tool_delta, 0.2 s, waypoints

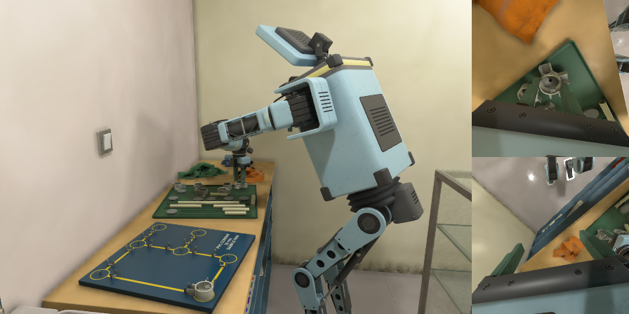R 290 243 1631, 0 100 0, -64 0 -77, 110. L 10 481 1544, 0 100 -1, 61 0 -79, 42. Base. Camera 1249, 0 23 97, 100 2 0

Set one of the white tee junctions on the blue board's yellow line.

R500500500 L492503478500500500489 B500500500
